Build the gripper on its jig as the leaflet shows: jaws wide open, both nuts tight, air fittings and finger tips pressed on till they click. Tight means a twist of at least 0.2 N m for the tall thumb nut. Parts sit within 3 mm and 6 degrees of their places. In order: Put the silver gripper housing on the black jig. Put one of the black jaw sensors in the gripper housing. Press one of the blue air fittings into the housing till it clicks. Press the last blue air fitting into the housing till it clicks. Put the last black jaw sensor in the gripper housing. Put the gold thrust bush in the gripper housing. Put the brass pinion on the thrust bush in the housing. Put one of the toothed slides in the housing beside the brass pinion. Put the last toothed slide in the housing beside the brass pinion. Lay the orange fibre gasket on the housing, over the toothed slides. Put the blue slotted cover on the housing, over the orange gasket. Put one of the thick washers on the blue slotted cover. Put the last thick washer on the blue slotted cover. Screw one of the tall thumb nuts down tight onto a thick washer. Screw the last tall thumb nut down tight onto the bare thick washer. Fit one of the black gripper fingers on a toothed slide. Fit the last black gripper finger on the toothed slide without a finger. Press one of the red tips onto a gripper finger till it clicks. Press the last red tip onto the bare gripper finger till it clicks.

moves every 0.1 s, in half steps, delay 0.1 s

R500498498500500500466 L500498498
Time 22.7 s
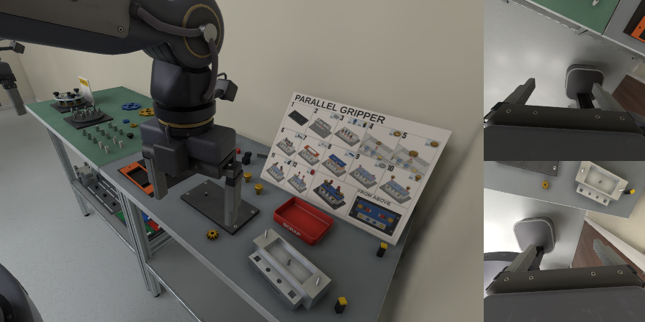C532 R485563318500600500591500458110e432486264 L338568419500600500591500458110e303488352

R520516505500486500500
R551544516500462500500
R576568525500444500500
R589578526500436500500
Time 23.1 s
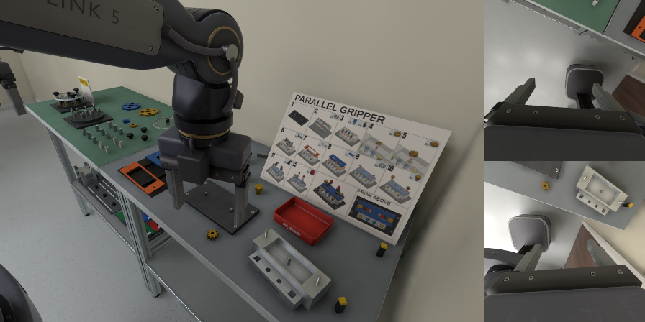C532 R492569321500600500597500475081e436486268 L338568419500600500591500458110e303488352

R591580527502434500500
R592580529502434500500
R590578530501434498500
R592578529501434498500
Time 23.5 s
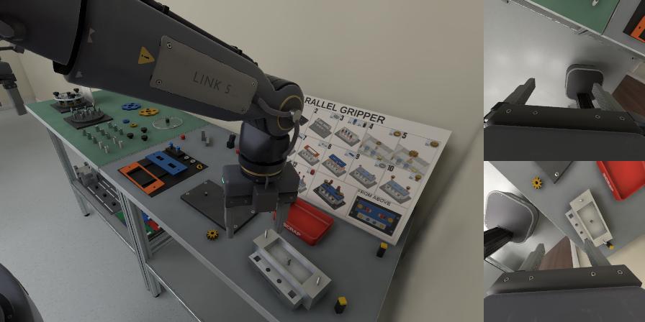C532 R511586327499600500598501522076e454492282 L338568419500600500591500458110e303488352

R583572527501440498500 L498500499
R571562522501448498500
R549542515501462498500
R522518507
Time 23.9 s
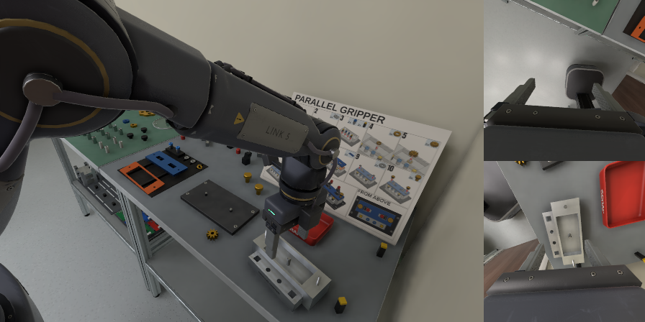C532 R528601332499600500580501559076e470505292 L338568419500600500591500458110e303488352

hold
hold
R498498499500500500500
R498498499
R498506499
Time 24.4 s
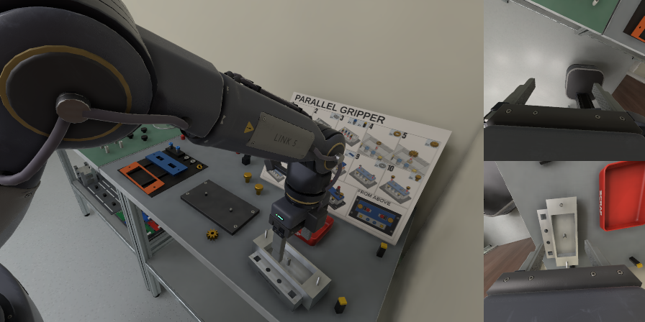C532 R529602333500600500578500562076e472508293 L338568419500600500591500458110e303488352

R498534500
R499562502
R500564502
R500546500
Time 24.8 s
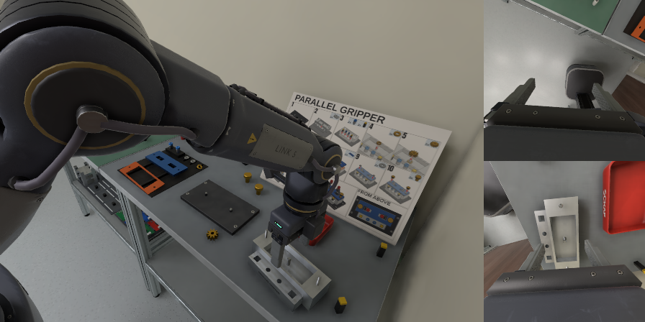C532 R529609333499600500578500562076e474510294 L338568419500600500591500458110e303488352

R498522499
R497506497
hold
R500498498500498500460
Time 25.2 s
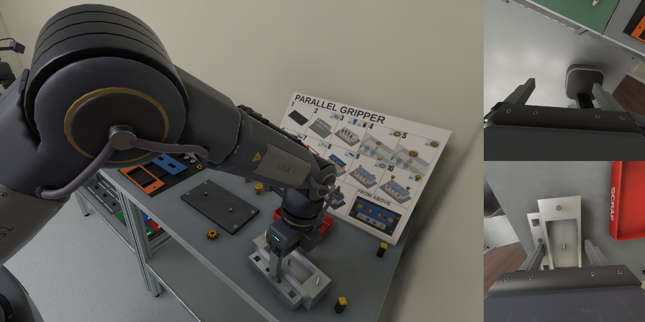C532 R529616333499600500578500562076e477513295 L338568419500600500591500458110e303488352

R498498499500498500460
R498498499500500500460
hold
R498498500500500500460
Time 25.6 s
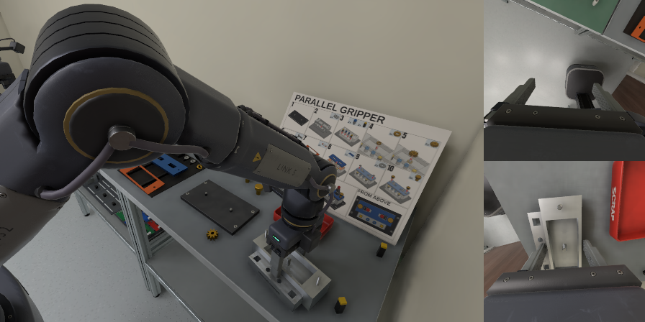C532 R529616333499600500578500563063e477513295 L338568419500600500591500458110e303488352

R498498500500500500490
R498498500500500500490
R498498500500500500490
hold
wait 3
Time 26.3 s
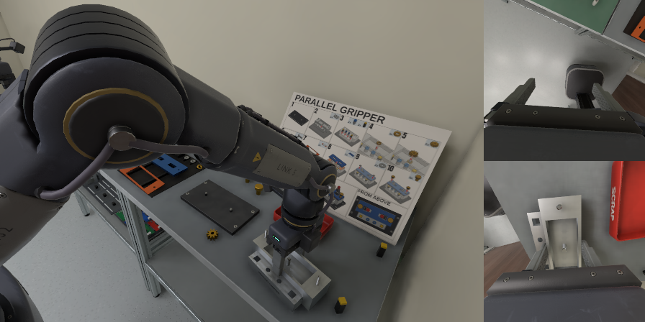C532 R529616333499600500578500563060e477513295 L338568419500600500591500458110e303488352

R492464508500498500500
R481432523500496500500
R465424550501494498500
R447440569501492498500
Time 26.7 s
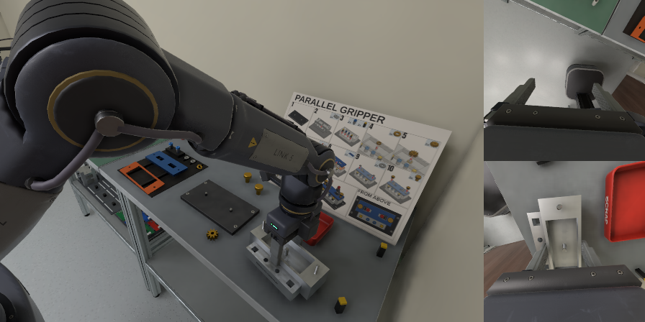C532 R527608337499600500577500564060e474511295 L339568419500600500591500458110e303488352

R436466582500492500500
R436484584500492500500
R436498584500492502500
R434502584500492502500
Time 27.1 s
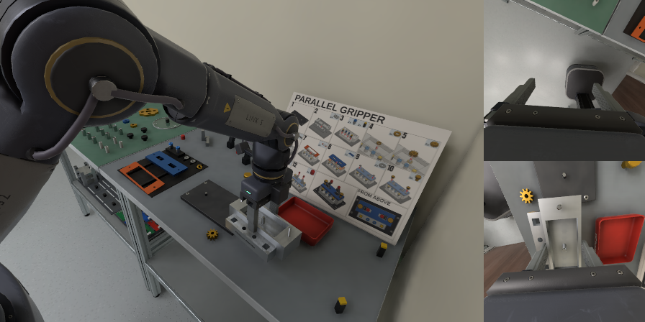C532 R515604354500600500573500569060e470507300 L338568419500600500591500458110e303488352

R436502582500492500500
R436502582500492500500
R437500581500492500500
R437502581500492502500
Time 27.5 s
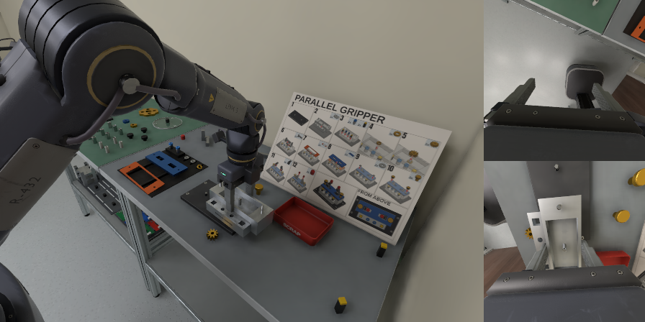C532 R501606372500600500569500573060e467509310 L338568419500600500591500458110e303488352

R443500571502494501500
R453500559502494500500
R471496534
hold
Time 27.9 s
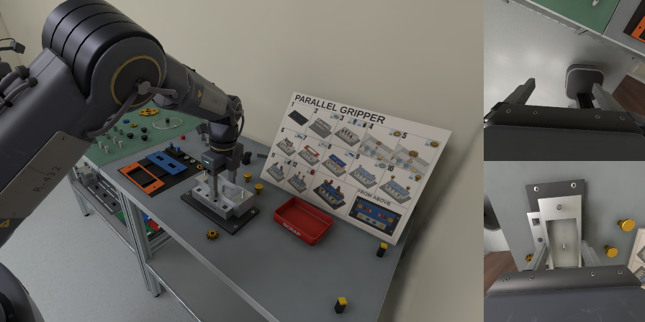C532 R491608386500600501565500576060e465512320 L338568419500600500591500458110e302488352

hold
hold
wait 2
R498490499
hold
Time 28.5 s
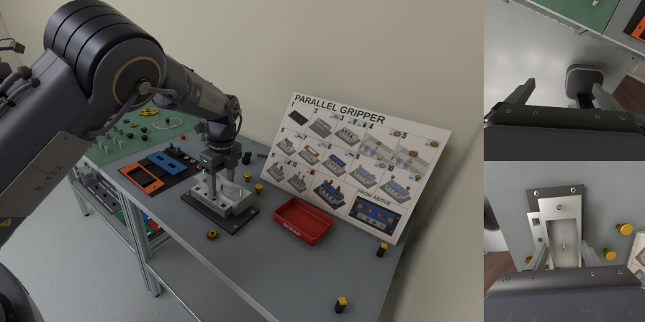C532 R490608387500600501565500576060e464513321 L338568419500600500591500458110e302488352

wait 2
R498494499
R498498499498500500500
R498502500
R498502500
R498502499
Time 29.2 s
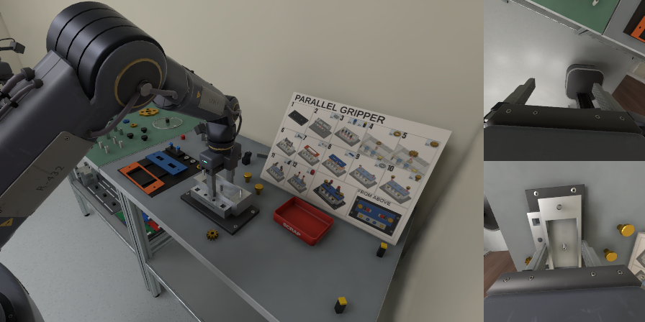C532 R490609387500600500565500576060e465514322 L338568419500600500591500458110e302488352

R499502496
R499504496
R498506499
R498502499
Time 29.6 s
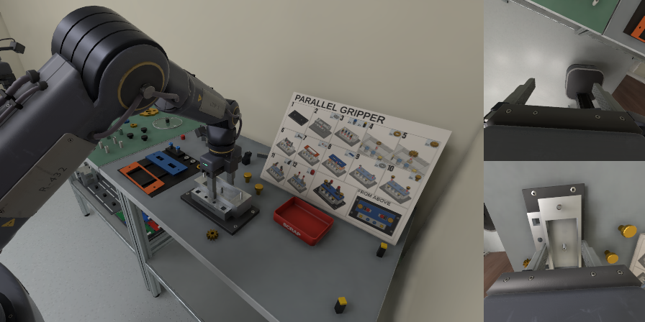C532 R490612387500600501565500576060e465514323 L338568419500600500591500458110e302488352

hold
hold
R498492499
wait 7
R498498499500500500510
R498498499500500500506
hold
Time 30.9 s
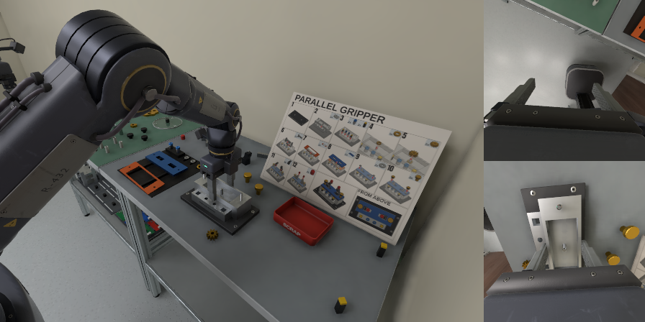C532 R490613387499600500565500576060e465515323 L338568419500600500591500458110e302488352

hold
R499492496500502500500
R501460496500512500500
R505426488500528500500
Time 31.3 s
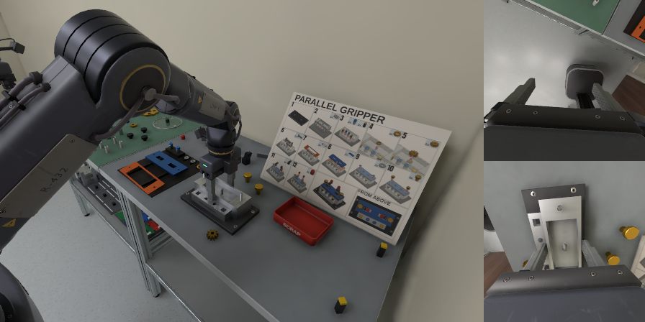C532 R490612387499600500565500576066e465515323 L338568419500600500591500458110e303488352

R529424460500548500500
R556444427500568500460
R572476408500576500460
R576498405500578500472
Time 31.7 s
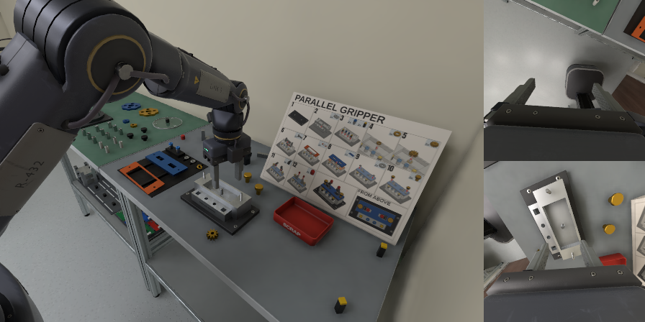C532 R496598379500600500586500550052e463508316 L338568419500600500591500458110e303488352

R574510408500576500500
R573516404498578500500
R574516406500578500500
R576518405500578500500
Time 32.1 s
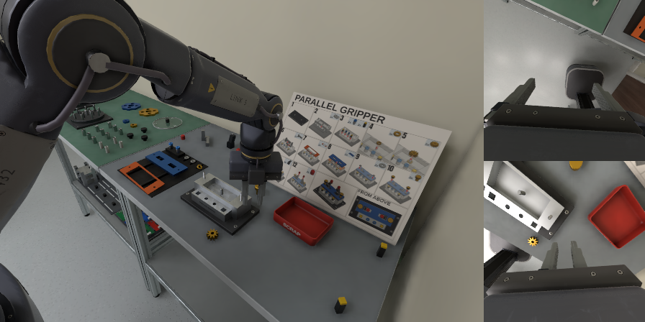C532 R512600360500600501600500496024e465505308 L338568419500600500591500458110e303488352

R576516405500578500500
R572516406498576500500
R572516408498576500500
R572518406500576498500
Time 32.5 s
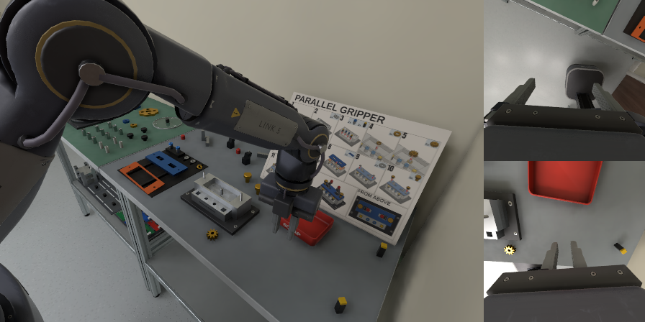C532 R528604340499600500581501442024e469508303 L338568419500600500591500458110e303488352

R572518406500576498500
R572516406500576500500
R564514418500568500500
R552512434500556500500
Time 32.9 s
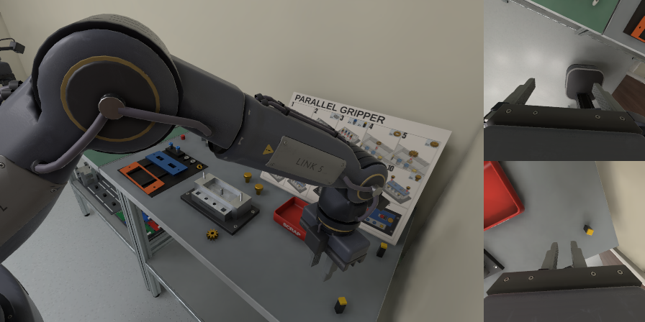C532 R544608321499600500538500408024e476514300 L338568419500600500591500458110e303488352

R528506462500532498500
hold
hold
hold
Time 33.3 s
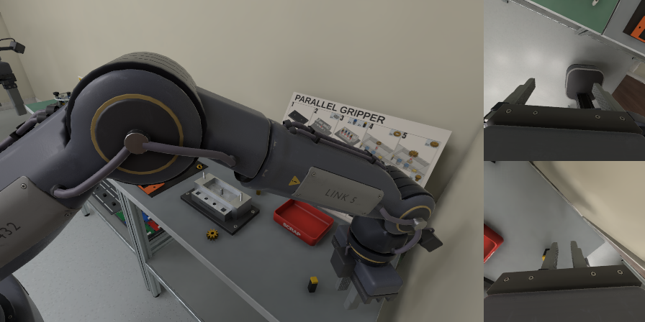C532 R551610312500600500512500401024e480519299 L338568419500600500591500458110e303488352

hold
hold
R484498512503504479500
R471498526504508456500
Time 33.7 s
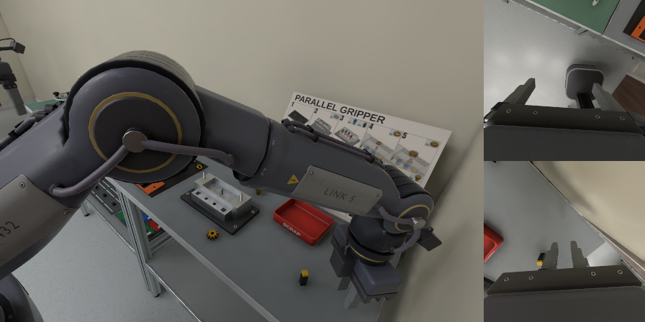C532 R551610312500600500513500401024e480519299 L338568419500600500591500458110e303488352

R462492532505510445500
R464492531503510446500
R466494529503508446500
R466496531502508448500
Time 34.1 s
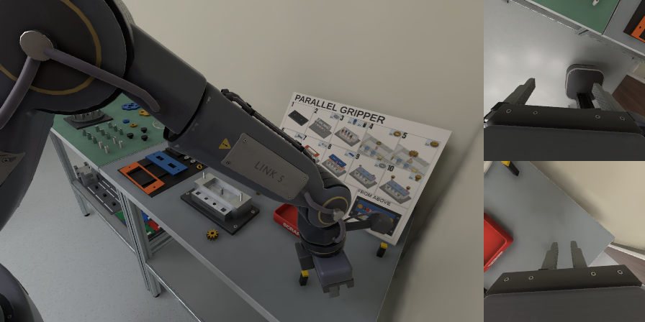C532 R545609318535594501506499400024e466504302 L338568419500600500591500458110e303488352

R464496531502508450500
R466492529502508450500
R473488523502508456500
R486486512500504473500
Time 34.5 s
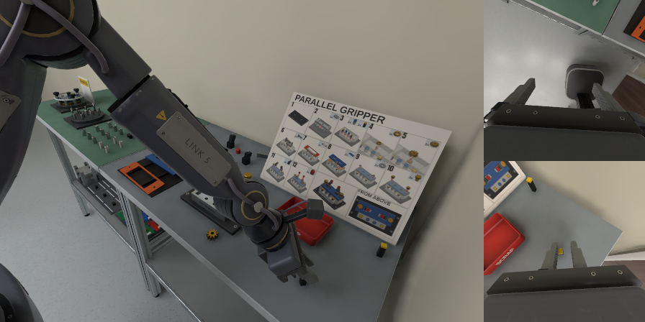C532 R537609324565576500500500400024e449504326 L338568419500600500591500458110e303488352

hold
R501500496500500498500
hold
R500500500
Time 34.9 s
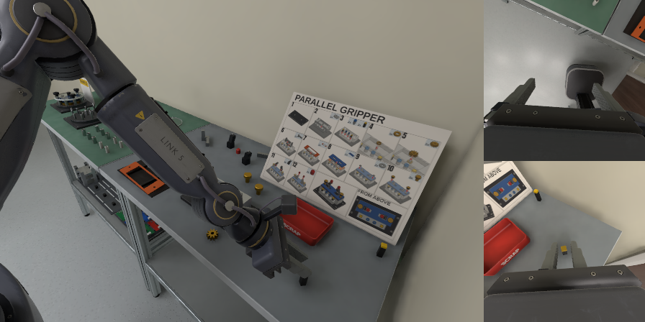C532 R536607325574567499498500400024e442509337 L338568419500600500591500458110e303488352

hold
hold
hold
hold
R502530500500486500500e536508487
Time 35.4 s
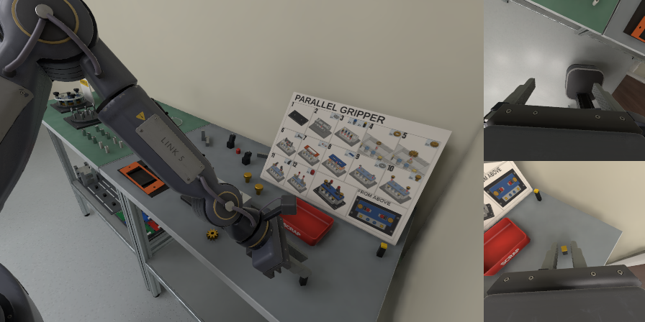C532 R536607326574567499498500400024e442509337 L338568419500600500591500458110e303488352

R502558501500472500500
R503558497500478500500
R500542498
R496522501
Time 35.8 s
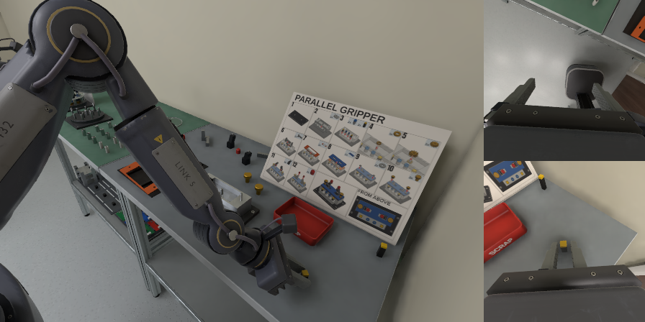C532 R537618326574567508511500401024e451512334 L338568419500600500591500458110e303488352

hold
hold
R500498498500500500476
hold
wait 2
